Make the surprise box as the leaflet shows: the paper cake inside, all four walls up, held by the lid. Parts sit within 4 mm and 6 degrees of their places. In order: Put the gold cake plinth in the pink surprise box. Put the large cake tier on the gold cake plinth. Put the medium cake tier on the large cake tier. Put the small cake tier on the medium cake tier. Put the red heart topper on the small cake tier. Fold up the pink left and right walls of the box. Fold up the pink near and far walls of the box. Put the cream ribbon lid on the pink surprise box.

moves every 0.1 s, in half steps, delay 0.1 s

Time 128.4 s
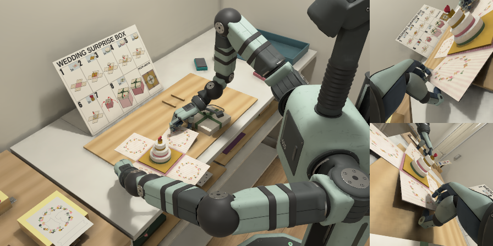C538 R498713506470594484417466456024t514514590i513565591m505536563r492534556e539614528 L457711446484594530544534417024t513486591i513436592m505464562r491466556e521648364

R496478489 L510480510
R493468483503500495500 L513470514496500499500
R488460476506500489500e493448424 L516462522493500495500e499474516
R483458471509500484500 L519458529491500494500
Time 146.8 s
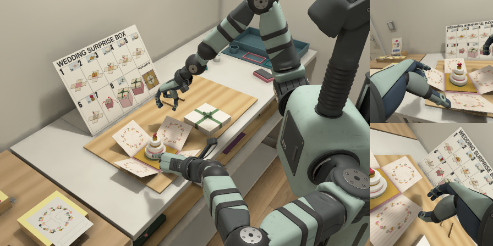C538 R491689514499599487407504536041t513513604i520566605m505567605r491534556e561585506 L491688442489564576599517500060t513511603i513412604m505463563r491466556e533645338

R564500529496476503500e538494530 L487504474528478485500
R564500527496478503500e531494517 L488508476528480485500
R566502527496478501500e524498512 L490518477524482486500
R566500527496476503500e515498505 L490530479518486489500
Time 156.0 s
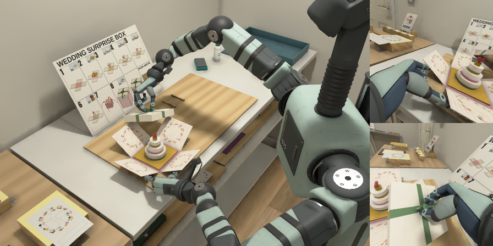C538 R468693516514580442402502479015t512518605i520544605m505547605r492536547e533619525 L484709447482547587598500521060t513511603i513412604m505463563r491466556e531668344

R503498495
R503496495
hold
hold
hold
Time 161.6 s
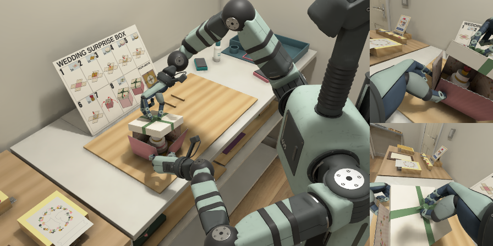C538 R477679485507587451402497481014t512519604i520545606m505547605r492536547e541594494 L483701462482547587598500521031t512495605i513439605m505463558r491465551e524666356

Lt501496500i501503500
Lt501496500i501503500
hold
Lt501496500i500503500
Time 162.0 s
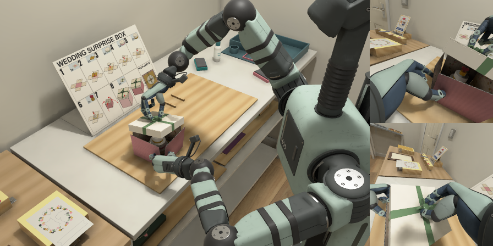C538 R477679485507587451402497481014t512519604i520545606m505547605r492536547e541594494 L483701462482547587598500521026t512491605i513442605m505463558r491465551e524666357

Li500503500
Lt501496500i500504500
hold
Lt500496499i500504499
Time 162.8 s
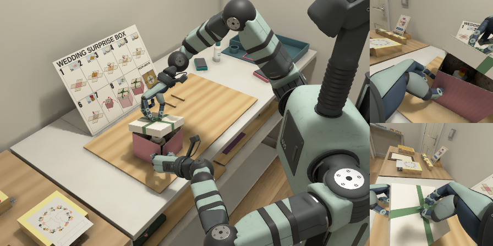C538 R477679485507587451402497481014t512519604i520545606m505547605r492536547e541594494 L483701462482547587598500521018t512486604i513447604m505464558r491465551e524666357

R502500498 Lt501499500
R505504493509498503500 Lm500500501r500501501
R510512488519494505500 Lm500500502
R511516484527496505500 Li499500500r500501502
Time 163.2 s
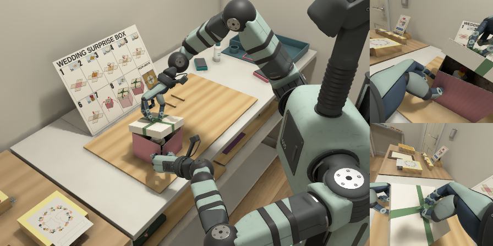C538 R478681484506590457402496479014t512519604i520545606m505547605r492536547e542594490 L483701462482547587598500520017t513485604i513447605m505464558r491466552e524666357

R509518480534498506500 Lm500500502
R509518480534500508500
R507518482530500509500t501518495
R505512491519500505500t501517496m500492496e507502462 Lm500500501r500500501
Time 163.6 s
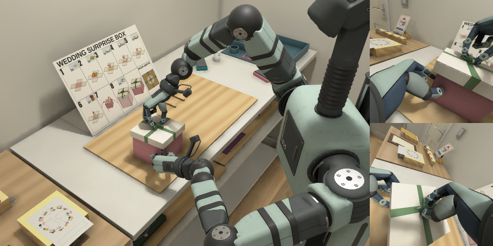C538 R479685481501598478403496477014t512519604i520545606m505546605r492536547e544593475 L483701462482547587598500521017t513485604i513447605m505464560r491466553e524666357

hold
hold
hold
hold
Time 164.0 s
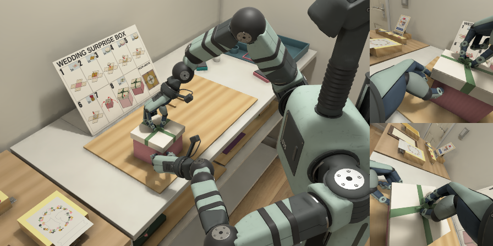C538 R479686481501598482403497477014t512519604i520545606m506546605r492536547e544593473 L483701462482547587598500520017t513485604i513447605m505464560r491466554e524666357

hold
R502498500500500498500 L503500495t500500501i500499501
R500498500497500496500 L504500489t500503501i500493501m500499501r500500501
R500502502497500496500 L506498477t500505501i500487501m500500502
R500504502 L508498466t500505500i500485500
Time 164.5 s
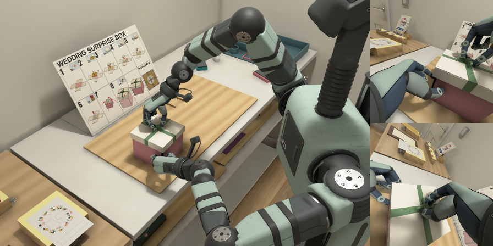C538 R479686481503598481403498477014t512519604i520545606m506546605r492536547e544593474 L484701460482547587598500521023t513488605i513440606m505463561r491466555e525665354

R501506504 L511498459m500500501
R501506504 L511498459e519504460
R501506504 L509498470e515502471
R501506504 L507500482e509500482
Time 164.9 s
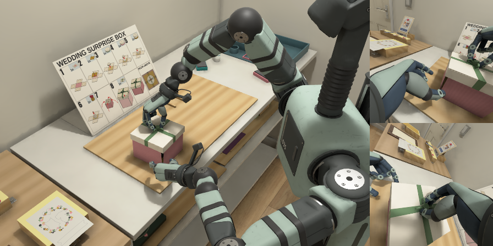C538 R479688481503598481403499477014t512519604i520545606m506546605r492536547e543594475 L485701452482547587598500521032t513491605i513430606m505464562r491466555e528665347

Le503500493
L502500498
Rt501519495i498492497
Rt501521494i498491497m498491496
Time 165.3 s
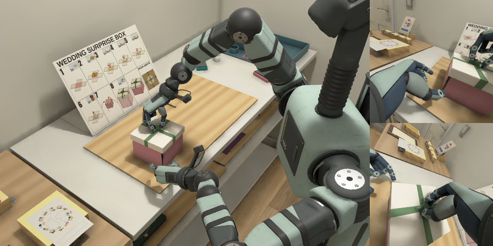C538 R479688482503598481403498477014t513519604i519544606m506546604r492536547e542594475 L485701451482547587598500521032t513491605i513429606m505464562r491466555e529665346

Rt502523493i498490496m498490495
hold
L503500504
Ri498491496
hold
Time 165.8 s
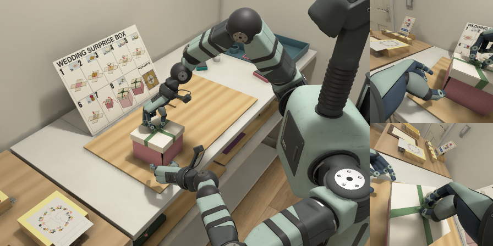C538 R479688482503598481403498477014t512519604i519544606m504546604r492536547e542594475 L486701451482547587598500520032t513491605i513429606m505464562r491466555e529665346

L500498502
hold
hold
Rt501512497i500496498m500495497
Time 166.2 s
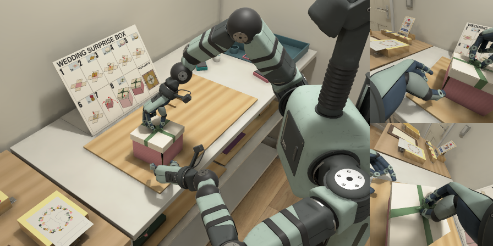C538 R479688482503598481403498477016t512517604i519545606m505547604r492536547e542594475 L485701452482547587598500521032t513491605i513429606m505464562r491466555e529665347

Rt499500500i501500500m500499500
Rt500499500i500501500m500501500
hold
Rt500500499i499501500m500502500
Rt500499500i500501500
Rt500496500i500506500m499506501 L502500500
Rt500494500i500515500m500514501r500499504
Rt501490500i500520499m500520501r500497505
Rt501487500i501518500m501524500r500498506
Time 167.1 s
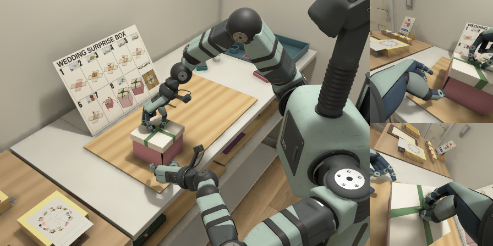C538 R479688482503598481403499477028t512514604i519554606m504554604r492535548e542594475 L485701451482547587598500521032t513491605i513429606m505464562r491466555e529665346

Rt501486500i501512500m501523499r500499505
Rt500489499m501519498r500500504
Rt500492499
Rt500504500m500498501
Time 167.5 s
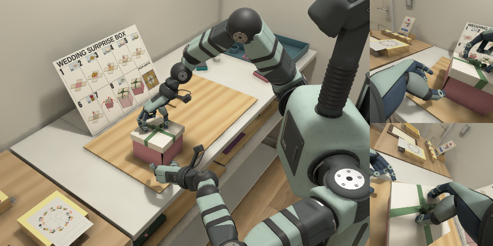C538 R479688482503598481403499477062t513500604i520569606m505580603r492534555e542594475 L485701452482547587598500521032t513491605i513429606m505464562r491466555e529665346

Rm500494502
Rt500507501m500493502
Rt499507500m500494501
Rt499506500
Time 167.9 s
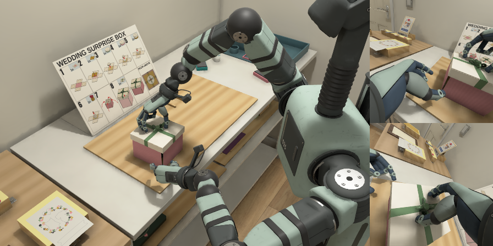C538 R479688482503598481403499477057t513504604i520570606m505577605r492534555e542594475 L486701452482547587598500521032t513491605i513429606m505464562r491466555e529665346

Rm500495501
Rt500503500m500495500
Rt500503500i500499500m500498500
Rt501512499i500494499m500494499r500500499
Rt501520498i499490499m499491499r500500497
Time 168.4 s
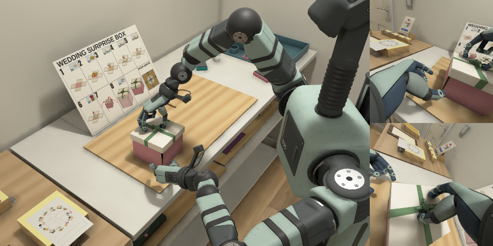C538 R478688482503598481403498477050t512509604i520570606m506573605r492534555e542594475 L485701451482547587598500521032t513491605i513429606m505464562r491466555e529665346

Rt501520497m499490499
Rt500511499i500494500
Rt500504499i500495499m500495500r500500498
Rt500500501i501497500r500500498
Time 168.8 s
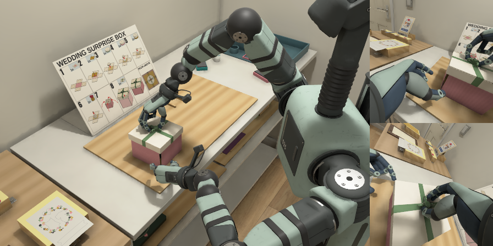C538 R479688482503598481403498477025t513525603i519560605m505565604r492534552e542594475 L485701452482547587598500521032t513491605i513429606m505464562r491466555e529665346

Rt500499500r500500498
Rt500498501m500499501r500501498
Rm500499501r500501499
Rt500498501r500501501
R504498499t500489501i500511501m500506501r500500502
Rm500507501r500500503
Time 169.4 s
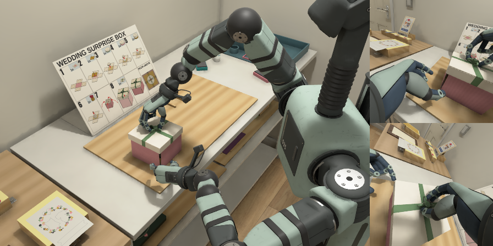C538 R479688482503598481403498477025t513522604i520557605m505562605r492535550e542594475 L485701452482547587598500521032t513491605i513429606m505464562r491466555e529665346

R504498499t500490500i500510500
R502496500
Rr500499501
R502496500r500499503
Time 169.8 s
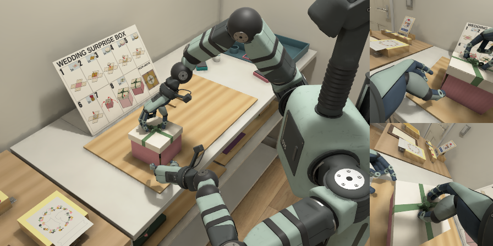C538 R479688482503598481403499477045t513511605i520568605m505568605r492535553e543594475 L485701452482547587598500521032t513491605i513429606m505464562r491466555e529665346

R502494502t500498500i500501500m500501500
R502494502
hold
hold
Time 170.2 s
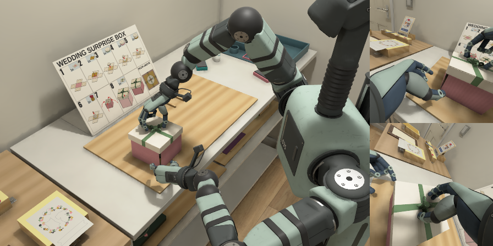C538 R479687482503598481403499477047t513510605i520569605m505570605r492534556e543594475 L485701452482547587598500521032t513491605i513429606m505464562r491466555e529665346

R502498500
hold
hold
hold
R502498502
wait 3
R502482500 L504486487
R504464501 L506474477
R507448507 L509466470
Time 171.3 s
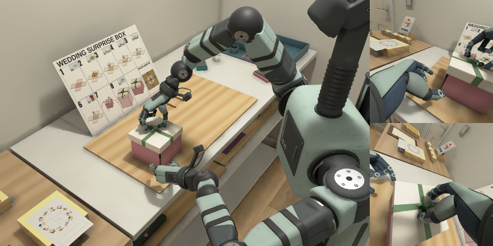C538 R479685482503598481403499477047t513510605i520569605m505570605r492534556e545592475 L486700450482547587598500521032t513491605i513429606m505464562r491466555e530663344

R509440517 L509468470
R513442538 L507470470
R519446560 L507470472
R523450571 L507470472
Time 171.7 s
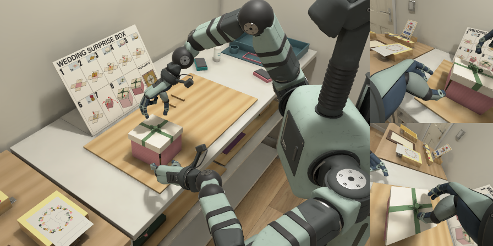C538 R481673488503598481403498477047t513510605i520569605m505570605r492534556e552587480 L487693444482546587598500521032t513491605i513429606m505464562r491466555e533658338

R524454569 L508470474
R518470544 L505480483
hold
hold
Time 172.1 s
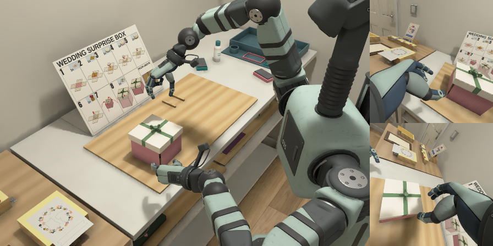C538 R484666499503598480403498477048t513510605i520569605m505570605r492534556e555585486 L488688440482546587598500521032t513491605i513429606m505464562r491466555e535655335

hold
hold
R502498502
L504498499
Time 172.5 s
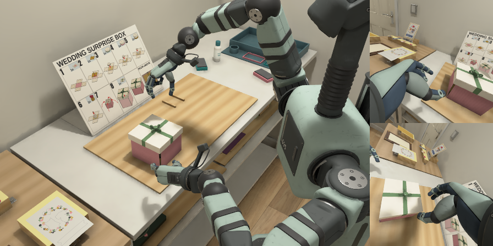C538 R484666499503598481403499477048t513510605i520569605m505570605r492534556e555585486 L488689439482547587598500521032t513491605i513429606m505464562r491466555e535655335

L504498499
hold
hold
hold
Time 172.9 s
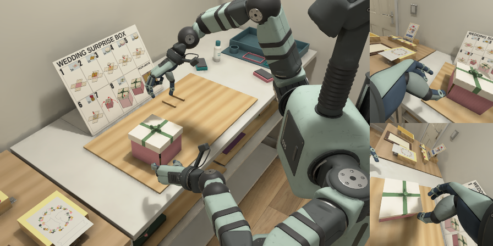C538 R484666499503598481403499477048t513510605i520569605m505570605r492534556e555585486 L488688439482547587598500521032t513491605i513429606m505464562r491466555e535655335

hold
hold
hold
hold
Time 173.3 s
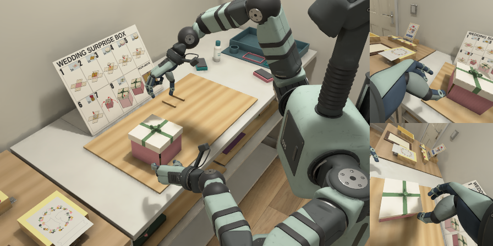C538 R484666499503598481403499477048t513510605i520569605m505570605r492534556e555585486 L488688439482547587598500521032t513491605i513429606m505464562r491466555e535655335

hold
hold
hold
hold
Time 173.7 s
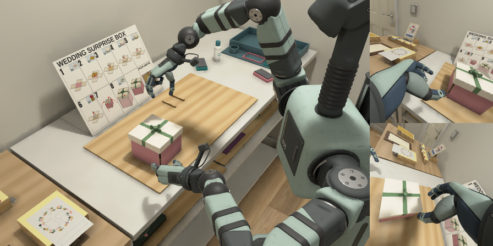C538 R484666499503598481403499477048t513510605i520569605m505570605r492534556e555585486 L488688439482547587598500521032t513491605i513429606m505464562r491466555e535655335

done
